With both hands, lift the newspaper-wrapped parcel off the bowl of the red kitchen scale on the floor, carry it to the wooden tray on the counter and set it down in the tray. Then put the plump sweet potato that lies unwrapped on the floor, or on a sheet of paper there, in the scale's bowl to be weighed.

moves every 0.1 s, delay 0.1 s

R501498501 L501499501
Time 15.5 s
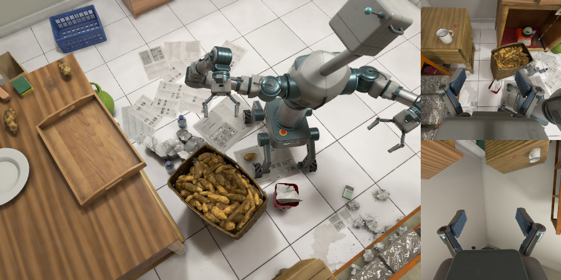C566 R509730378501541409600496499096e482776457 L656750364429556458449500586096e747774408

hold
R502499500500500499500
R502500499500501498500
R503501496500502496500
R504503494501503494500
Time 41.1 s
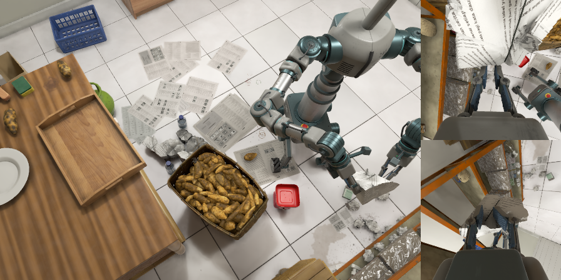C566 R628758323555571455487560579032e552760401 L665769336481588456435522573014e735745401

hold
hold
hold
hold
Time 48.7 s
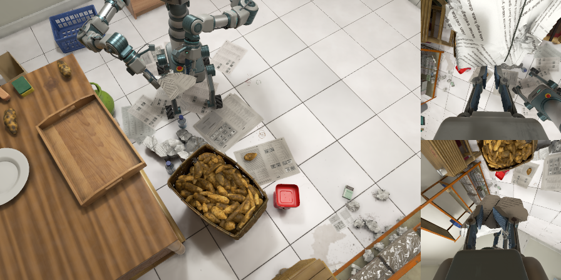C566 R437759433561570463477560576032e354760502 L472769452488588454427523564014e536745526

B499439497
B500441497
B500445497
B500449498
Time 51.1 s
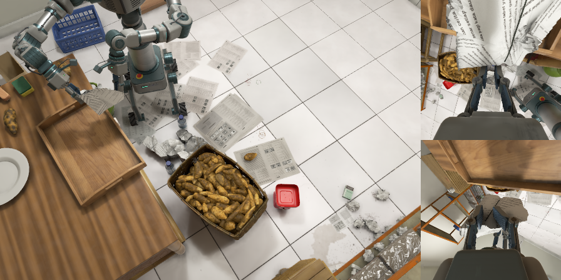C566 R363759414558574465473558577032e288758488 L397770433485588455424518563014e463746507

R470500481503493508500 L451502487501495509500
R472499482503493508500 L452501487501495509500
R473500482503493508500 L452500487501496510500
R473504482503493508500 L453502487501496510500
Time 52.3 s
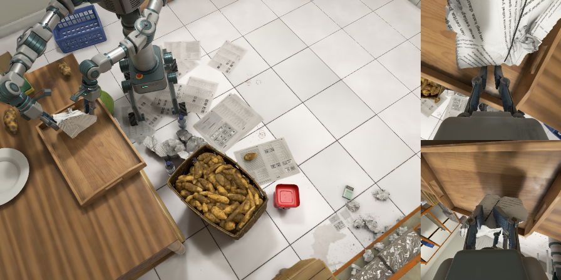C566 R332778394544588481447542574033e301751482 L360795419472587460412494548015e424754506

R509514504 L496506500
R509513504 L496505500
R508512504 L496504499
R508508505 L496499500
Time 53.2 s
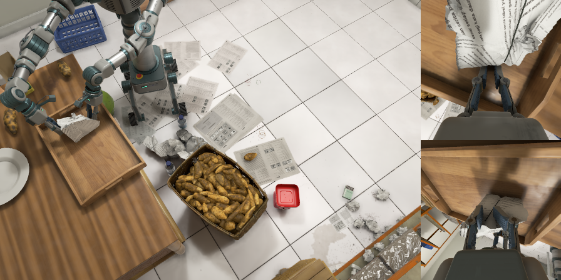C566 R333786393544588481447542574033e302754482 L360803418472587459413494548015e422757506

R505504505 L496495502
R502504504 L497495502
R500503504 L498495502
R500501503 L499495502
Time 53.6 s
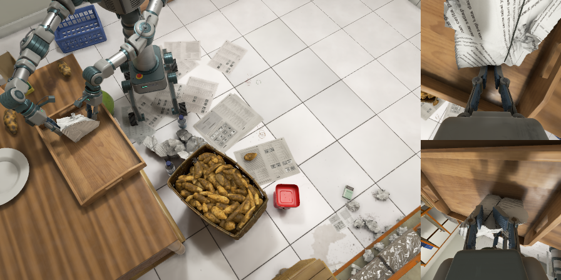C566 R332787392544588482447542574033e302754482 L359803418471587459413494548014e422757506

R499500502 L501496503
R499498502 L503496505
R498496502 L505495506
R498494504 L505492506
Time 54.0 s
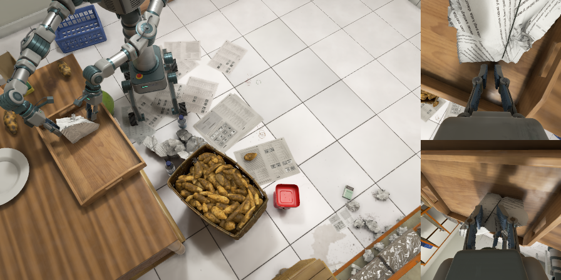C566 R331787392544588483447541574034e305753481 L360802419471586458413494549014e424758506

L503493504
hold
hold
R501497504 L502497503
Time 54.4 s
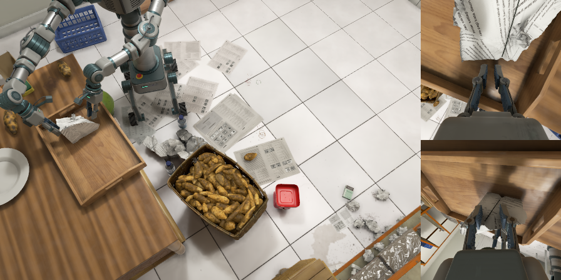C566 R330786392544588483447541574036e305752481 L360800419470586458413494549014e426758505

R499493506 L503489505
R497488509 L505479508
R495482513 L507469511
R494478516 L509461513
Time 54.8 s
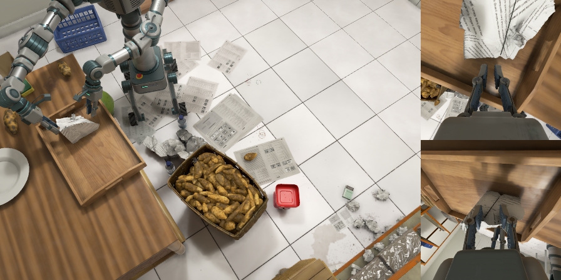C566 R329783394544588483447541574036e302752482 L361795421470586458413494549014e429756505

R493475519 L512454514
R494473522500500500534 L517453515500502499540
R498474524 L528462519499505496540
R504476526500501499500 L539474522498508493540
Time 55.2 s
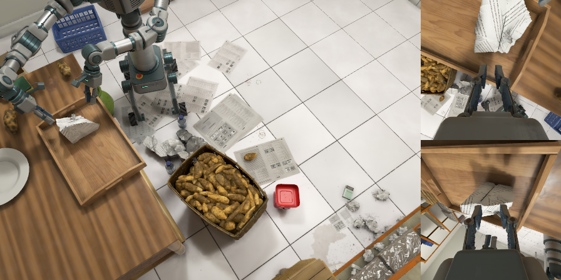C566 R326773401544588482447542574042e293753485 L367776427471586458414496551023e438749504

R511480526 L547484523498510492540
R516484525501501499500 L550490524498511492537
R520486525501502498500 L551492524498512491500
R521488525501502498500e491503506 L551493524498512491500
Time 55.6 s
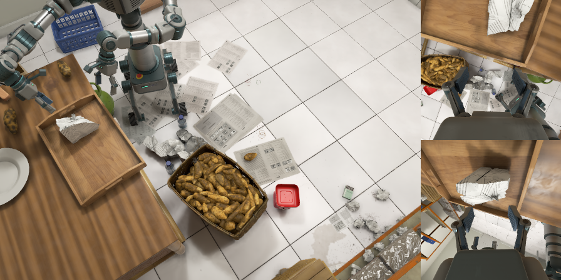C566 R330765412544588481449542575070e285755489 L387770437475587458423508563088e458747505

R522488525500502498500 L550492523498512491500
R522488525500502498500 L550493523498511491500
R522488525501502498500 L549492523498511491500
R520489523501502498500 L547493522498511492500
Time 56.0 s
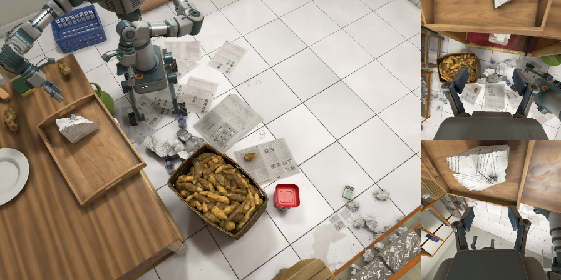C566 R339761422546586479453543577070e281756492 L408767447479588458436520574087e478746512

R517491519 L538494518499509493500
R512493514500500498500 L527496513499506495500
R506496508 L515497507500503497500
hold
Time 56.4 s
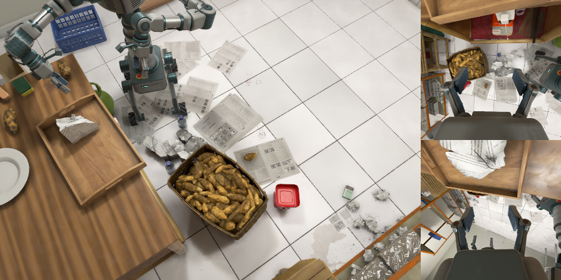C566 R346758430548585479455544578070e279757493 L422765454482589458448528581087e492746520

hold
L500499501
hold
hold
R502497502 L501499502
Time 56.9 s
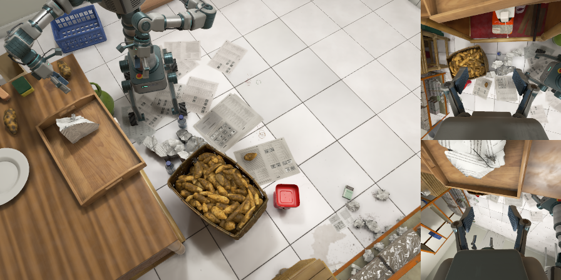C566 R345758429548585479455544578070e279757493 L422765454482589458448527581087e492745520

L502499502
hold
hold
hold
B500502500
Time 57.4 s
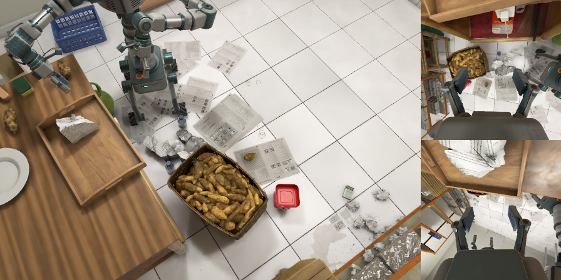C566 R346758430548585479455544578070e279757493 L423765454482589458448527581087e492746520

B500506499
R502498502 B499512497
B499519495
B499527494
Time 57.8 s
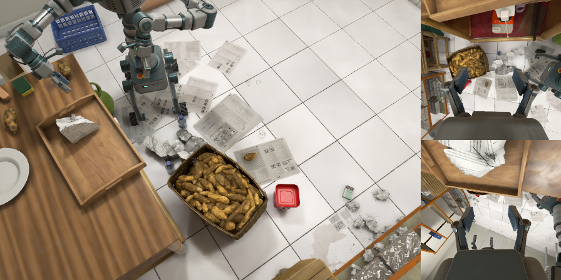C566 R347758430548585479455544578070e282757494 L424766454483589459448527581087e495746521

B498533493
L504499502 B498539492
B498543491
B498548489
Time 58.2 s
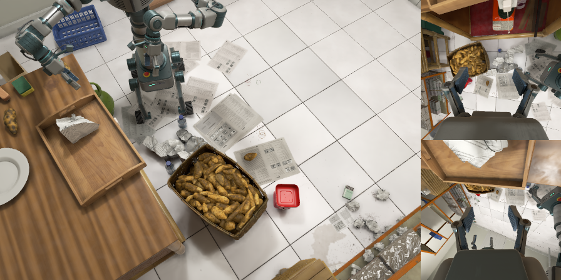C566 R357758435547585478457544579070e293756500 L435766458481589459449527582087e507746523

B497553488
B497558487
B497562487
B497565486
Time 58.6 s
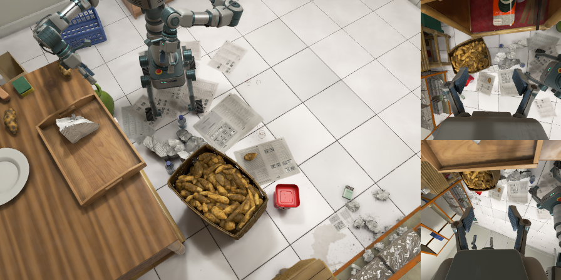C566 R376758443547585476460544580070e318756511 L455765462480589460453527584087e532746525

B497568485
B497570485
B497571485
B497572484
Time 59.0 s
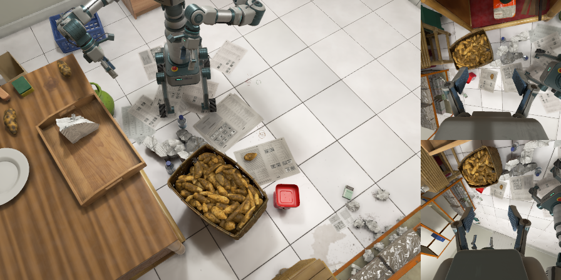C566 R396758450546585474463544582070e337756520 L475765466478589461456527586087e552746525

B497573484
B496572484
B496571484
B497570485
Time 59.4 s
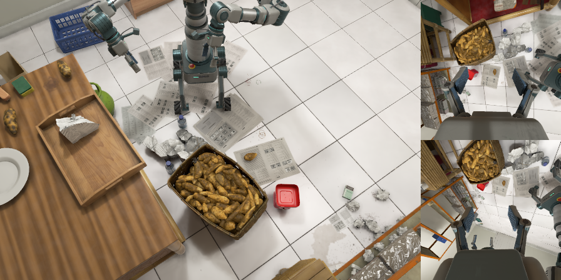C566 R420758457544585472467544583070e364757530 L500766470476589462460527588087e579746525

B497568485
B497566486
B497562487
B498559487
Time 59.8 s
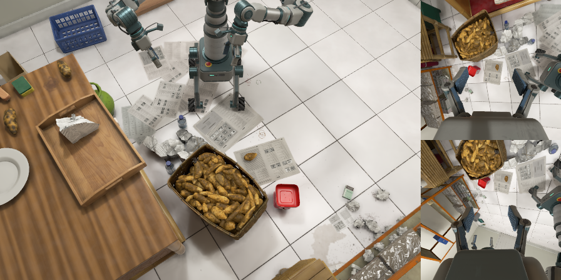C566 R443758464543585470471544585070e390757539 L523766473474589463464527589087e604746524

B498553488
B497549489
B497544491
B498538492
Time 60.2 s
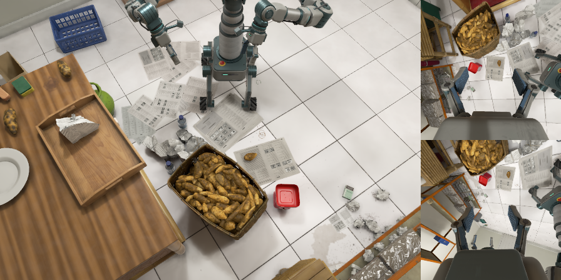C566 R462758468541585469474544586070e411757545 L542766474473589464468527591087e624746522

B499532493
B499526494
B499520495
B499514497
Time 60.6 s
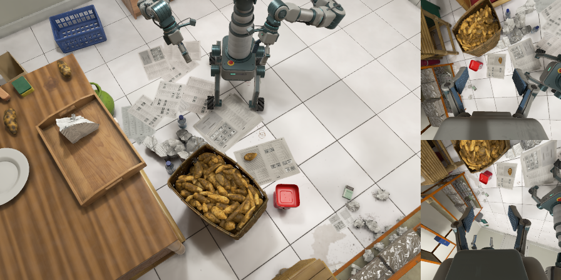C566 R473758470541585468476544586070e424757548 L554766474472589464470527591087e637745520

hold
hold
hold
hold
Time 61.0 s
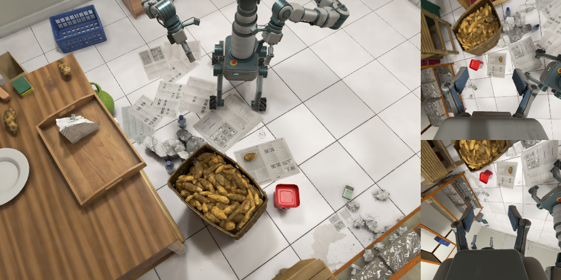C566 R476758470541585467476544586070e427757549 L557766474472589464470527592087e640745520

hold
hold
hold
B501501500
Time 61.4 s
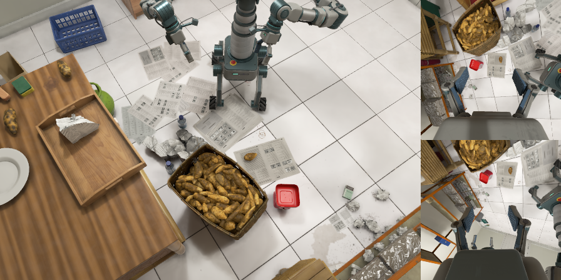C566 R475758470541585467477544587070e427757549 L556765474472589464470527592087e640745520

B503505499
B507511497
B510517495
B514523494
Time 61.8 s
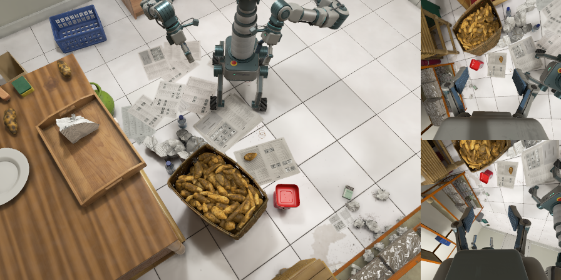C566 R476758469541585467477545587070e429757548 L556765473472589464471527592087e642746518

B517528493
B520533492
B522538491
B525542490
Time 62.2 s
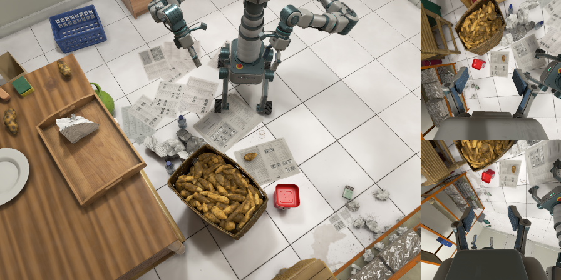C566 R485758463540585466479544587070e440756542 L566765465471589465472527592087e652746509

B528546489
B530549488
B532553487
B535556486
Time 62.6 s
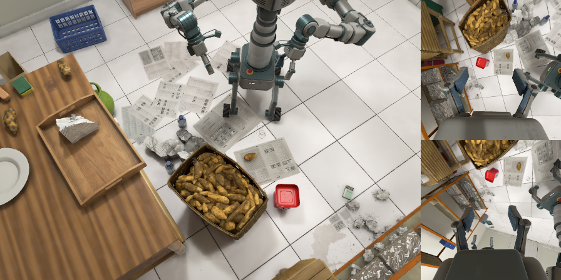C566 R499758453539585465482544588070e456757534 L580766452470589466475527593087e668746493

B536558486
B537560486
B537561485
B538562484
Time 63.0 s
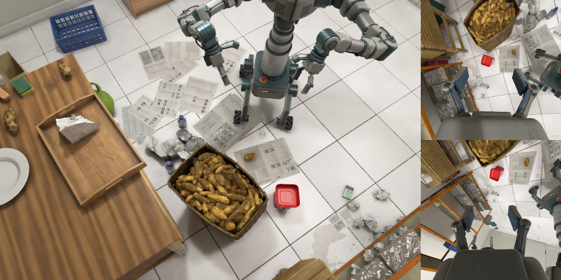C566 R519758437537585463486544588070e483757518 L600766432469589468480527594087e691746466

B538563485
B538563485
B537561485
B537560485
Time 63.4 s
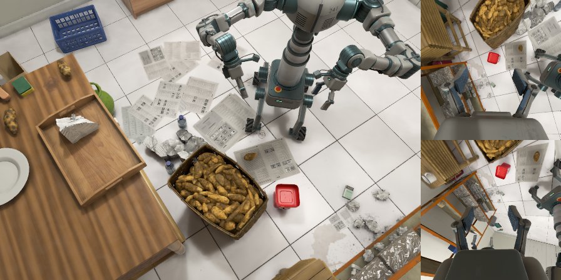C566 R535758422536585462489544589070e499757507 L616766415467589469484527595087e706746448

B535558486
B534556486
B533553487
B531550488
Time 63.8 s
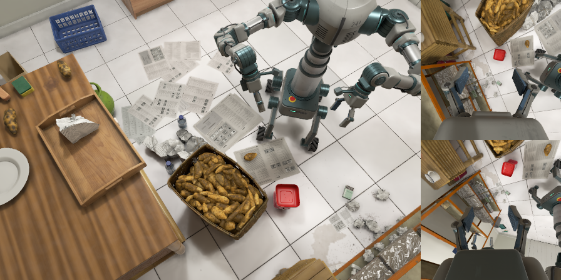C566 R551758407534585460493544589070e519757493 L631766395466589470488527596087e723746424

B528546489
B525542490
B523538491
B520534492
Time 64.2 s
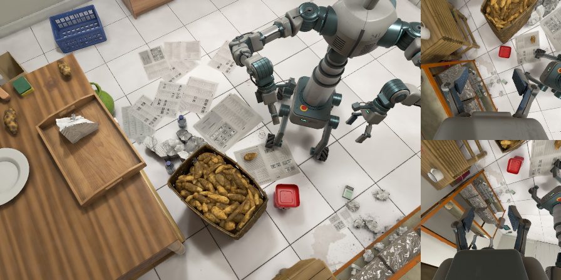C566 R564758393532585459496544590070e535757481 L644766379465589472491527596087e736745405

B517528493
B514523494
B511518496
B507512497
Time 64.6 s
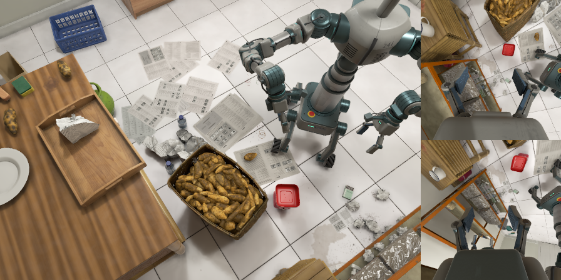C566 R572758385531585459498544590070e544757473 L652766369464589472493527596087e743745393

B503506498
hold
hold
hold
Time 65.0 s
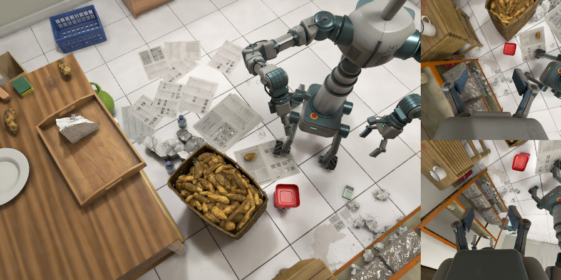C566 R574758383531585458499544590070e547757471 L653766366464589473494527596087e745745390

hold
hold
hold
R503508506500500501518 L505502502
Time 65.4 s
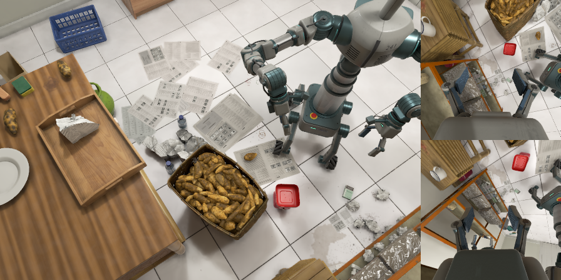C566 R573758383531585458499544590070e547757471 L652766367464589473494527596087e745746390

R503520511501499503500 L508507503500501500500
R502532517502498505500 L512512505499503500500
R503540521502498505500 L514515506499503500500
R504545523502498506500 L515517507500503500500
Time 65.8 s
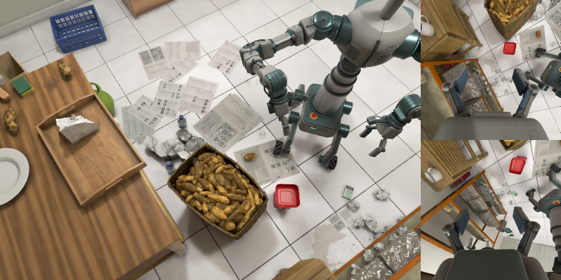C566 R574766387528587460496543590088e545760476 L655769368464589473496528596087e749748390

R503547524502498506500 L515517507500503500500
R503547524502498506500 L516517506499503500500
R503546524502498506500 L516517506499503500500
R503546524502498506500 L516518506500503500500
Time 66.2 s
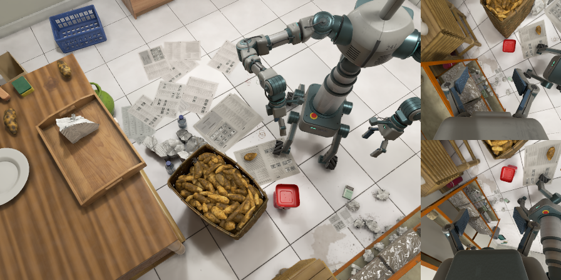C566 R574787397521590463490540591088e542767489 L661777370463589473500529596087e757753392

R503546524502498506500e498504522 L516518506500503500500
R504546524502498506500 L515517506500504500500
R504546524503498506500 L515517506500503500500
R503547524503497506500 L516517506499503500500
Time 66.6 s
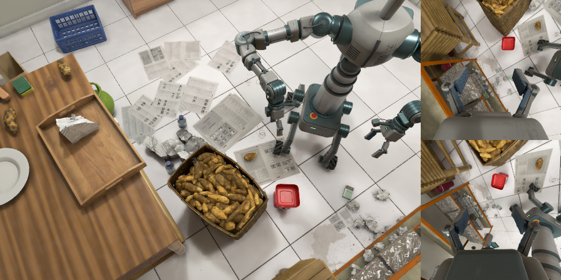C566 R575808407514593465483537592088e541769501 L668785373461589475505529595087e765758395

R502546523502498506500 L516518506499503500500
R503545523502498506500 L515517507500503501500
R503546524502498506500 L515517507500503500500
R503547524502498506500 L516517506499503500500
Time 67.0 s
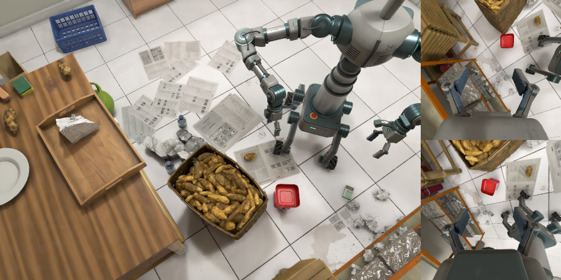C566 R576829417506595469477532592088e541771507 L674793376460588475509530595087e773762399

R503546523502498506500 L516517506499503500500
R503545523502498506500 L516518506500503500500
R503546523502498507500e505514502 L515518506500503500500
R503547524502498507500 L515517506499503500500
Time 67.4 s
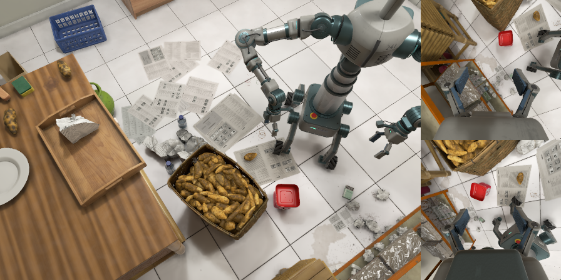C566 R577851427499596472471527592088e542776511 L680801379459588476513531594087e780765404

R503546523502498506500 L516517506499503500500
R503546523502498506500 L516518507500503500500
R502546524501499506500 L515517506500503500500
R503546524501498506500 L515517506499503500500
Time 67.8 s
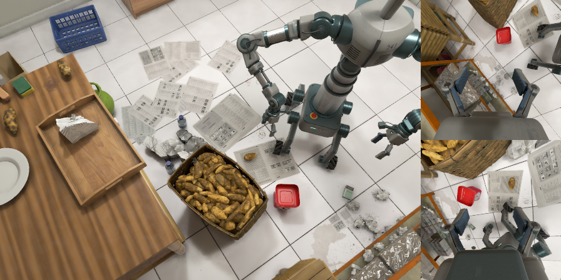C566 R577872437491596475466521592088e546784512 L687809381458588478518532593087e787767409

R503546523502498507500 L515518507499503500500
R503546523502498507500e513525498 L515518507500503501500
R502546524502498506500e514524498 L515517506500503501500
R502545524502498506500e517525500 L516517506499503500500
